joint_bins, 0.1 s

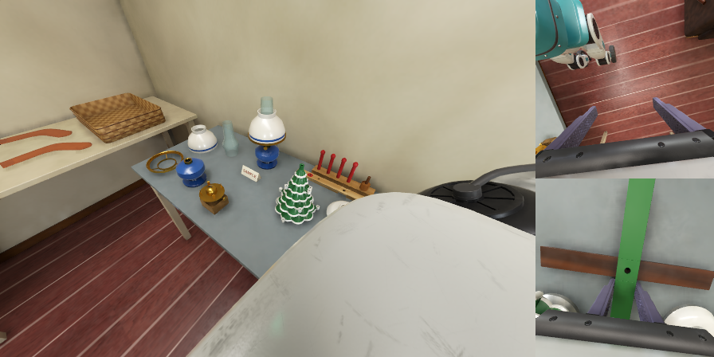R joints 55 133 -125 119 -98 26 -126, -6 -536 29, 0 0 -100, 95 31 0, 44. L joints 3 131 16 128 134 -79 38, 300 299 361, 0 0 -100, 0 100 0, 128. Torso joints 391. Base. Head -46 43. Camera 128 -60 605, 51 -52 -68, -72 -70 0

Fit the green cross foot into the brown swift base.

128 127 127 127 127 127 129 67 128 128 128 128 128 128 128 255 128 128 128 128 128 128
